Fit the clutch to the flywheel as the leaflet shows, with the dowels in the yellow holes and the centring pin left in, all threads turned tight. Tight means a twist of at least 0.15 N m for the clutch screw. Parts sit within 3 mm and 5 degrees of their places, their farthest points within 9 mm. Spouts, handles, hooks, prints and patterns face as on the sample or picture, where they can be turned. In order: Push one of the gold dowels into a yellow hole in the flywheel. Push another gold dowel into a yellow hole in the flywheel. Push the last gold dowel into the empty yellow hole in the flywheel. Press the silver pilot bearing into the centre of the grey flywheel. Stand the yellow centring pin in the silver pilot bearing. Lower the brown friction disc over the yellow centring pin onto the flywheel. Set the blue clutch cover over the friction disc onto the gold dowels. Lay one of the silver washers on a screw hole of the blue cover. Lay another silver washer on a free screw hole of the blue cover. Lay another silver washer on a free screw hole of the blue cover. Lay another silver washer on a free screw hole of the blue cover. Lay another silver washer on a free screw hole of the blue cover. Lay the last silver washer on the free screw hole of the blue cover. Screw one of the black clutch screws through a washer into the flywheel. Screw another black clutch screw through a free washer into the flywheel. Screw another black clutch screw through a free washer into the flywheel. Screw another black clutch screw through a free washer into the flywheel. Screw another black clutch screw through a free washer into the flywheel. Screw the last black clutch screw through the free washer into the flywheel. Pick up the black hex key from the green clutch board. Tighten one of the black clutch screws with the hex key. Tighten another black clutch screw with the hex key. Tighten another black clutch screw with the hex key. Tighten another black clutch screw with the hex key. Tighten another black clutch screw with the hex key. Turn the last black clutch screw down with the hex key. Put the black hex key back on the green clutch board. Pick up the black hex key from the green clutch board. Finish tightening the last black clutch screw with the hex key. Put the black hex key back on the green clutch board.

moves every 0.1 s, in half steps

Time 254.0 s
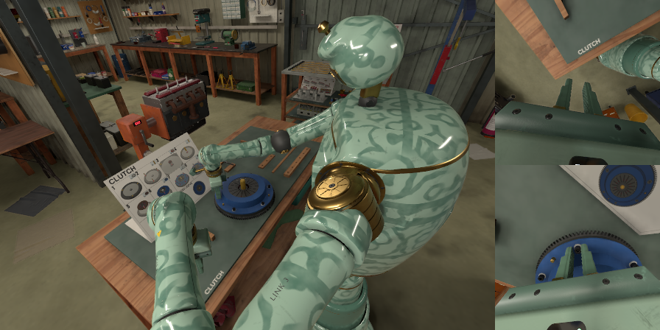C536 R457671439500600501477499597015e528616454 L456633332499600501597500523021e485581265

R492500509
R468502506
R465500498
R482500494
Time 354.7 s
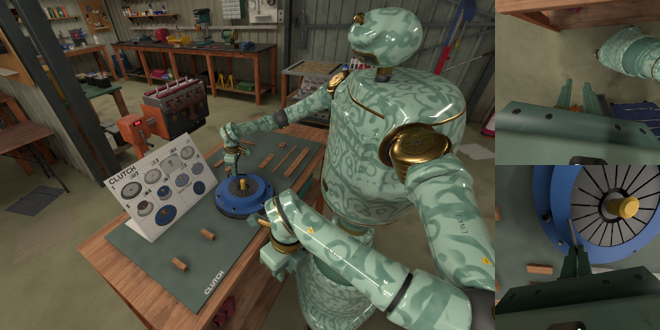C536 R474664467499600497479497402005e533618509 L512633328499600501578500562021e567581280

R498500491500532500500
R497500490500538500500
R495500488500538500500
R494500490500536500500
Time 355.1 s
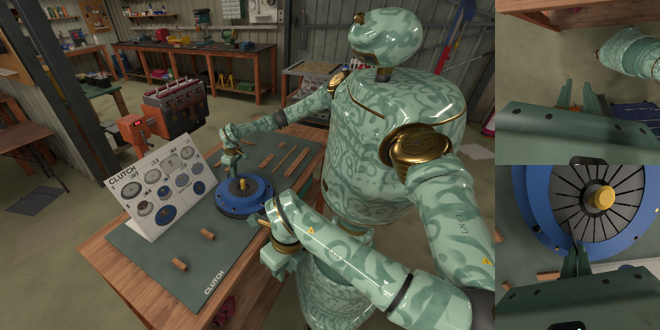C536 R473665464498600498450498413005e532617507 L512633328499600501578500562021e567581280

R494500490498536501500
R492500491498538501500e498506488
R492500491498538501500
R492500494498538501500
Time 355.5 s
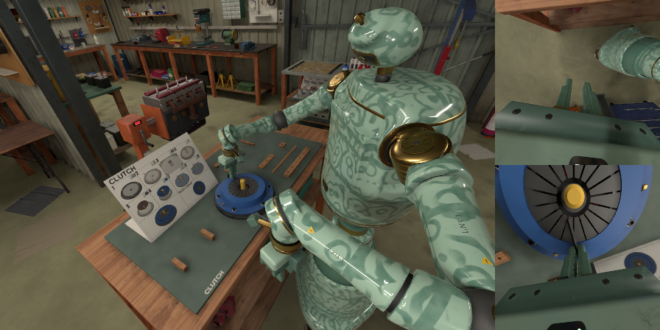C536 R471665463497600499428497431005e531617505 L512633328499600501578500562021e567582280

R492500494500538500500
R489500493500540500500
R490500495498536501500
R495500497500524503500
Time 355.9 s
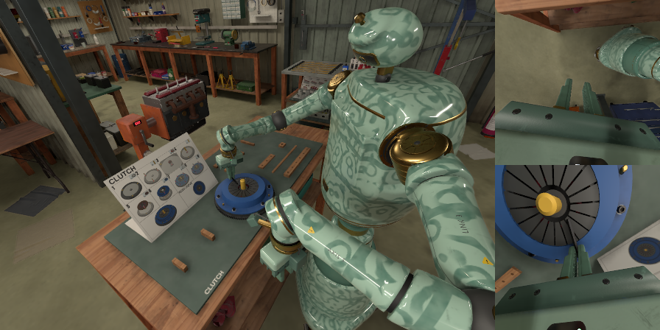C536 R470665461497600499414497450005e530617503 L512633328499600501578500562021e567582280

R496500498
R497500500500504500500
hold
hold
R493500498500518500500
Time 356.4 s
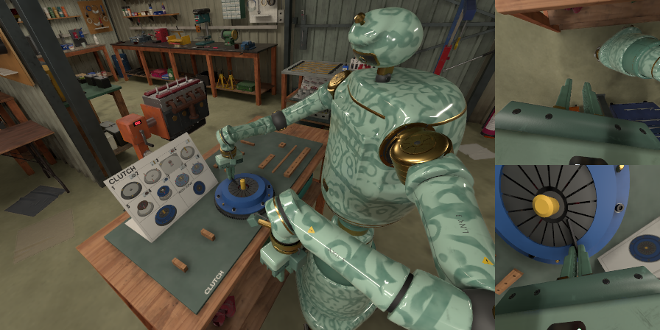C536 R470665461497600500412497453005e530617503 L512633328499600501578500562021e567582280

R490500498500532500500
R493500498501524502500
hold
R497500500
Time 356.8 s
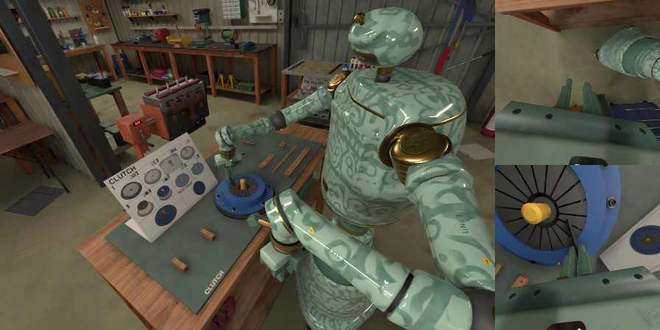C536 R469665461497600500406497465005e529616502 L512633328499600501578500562021e567582280

hold
R497500500500502500500
R501500502500490500500
R505500503498478501500
R505498503498482501500
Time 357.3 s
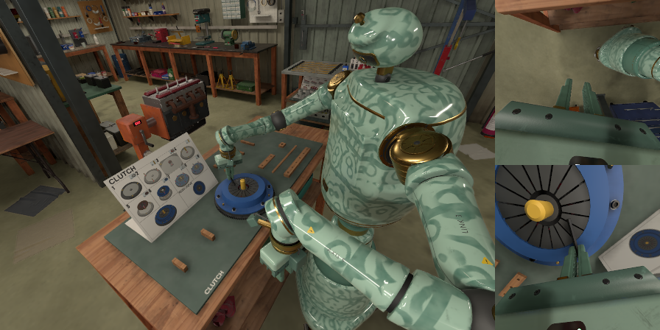C536 R469665461496600500409497458005e529616503 L512633328499600501578500562021e567582280

R503496503500490500500
R501494502
R500490500
R498478507500498503500
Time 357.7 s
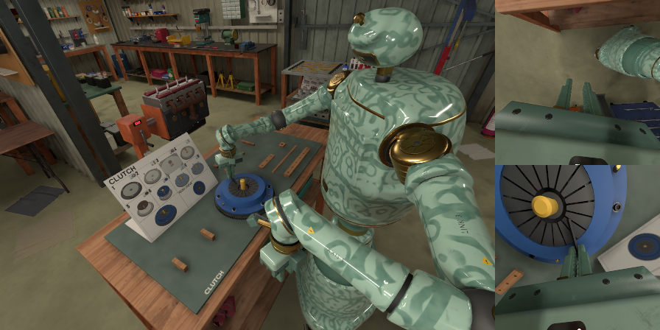C536 R469663461497600499411497454005e529616503 L512633328499600501578500562021e567582280

R496470517500494506500
R488476536495488510500
R481488555490484513500
R478500571487478516500
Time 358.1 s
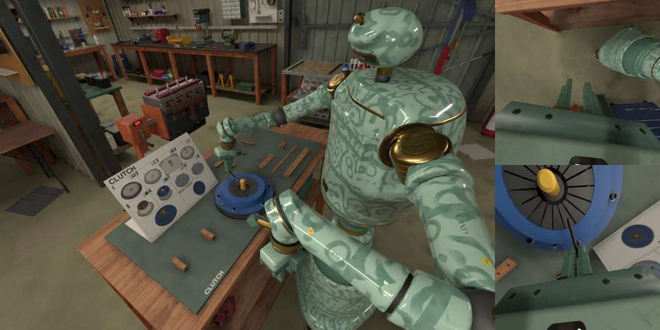C536 R467659469490599495416489447005e532615510 L512633328499600501578500562021e567582280

R478506579487476519500
R476510580486476520500
R475514579484474519500
R475520579483474517500
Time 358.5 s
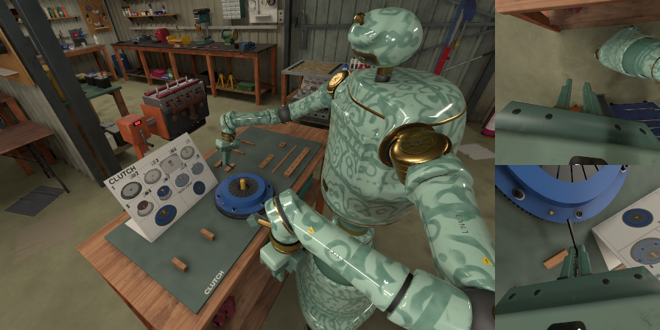C536 R461661486479596481430472434005e541616520 L512633328499600501578500562021e567582280

R478522579483474517500
R479524575483476517500
R481526568483478514500
R487526550488484510500
